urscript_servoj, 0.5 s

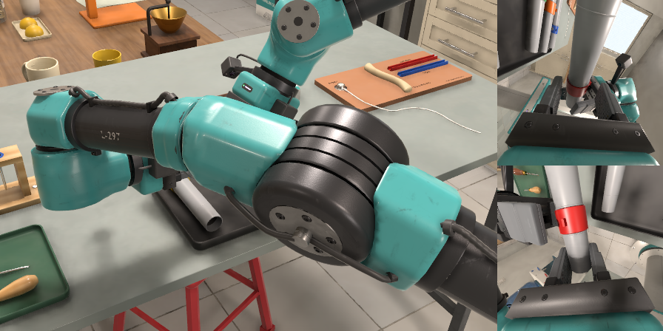R joints -30 49 78 11 37 30, 683 142 171, 17 55 -82, -12 -81 -57, 31. L joints 6 62 43 59 104 -8, 744 161 169, -29 -95 -10, 13 -14 98, 56. Camera 276 678 616, 48 -66 -57, -80 -60 2
servoj([-0.5312, 0.8572, 1.3686, 0.1961, 0.6517, 0.5305]) # right
rq_move(172) # right
servoj([0.0972, 1.0781, 0.7491, 1.0257, 1.8230, -0.1468]) # left
rq_move(103) # left

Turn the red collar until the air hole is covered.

servoj([-0.5561, 0.9019, 1.4476, -0.2520, 0.6464, 0.9850]) # right
rq_move(254) # right
servoj([0.1479, 1.1263, 0.5806, 0.8380, 1.9367, -0.2822]) # left
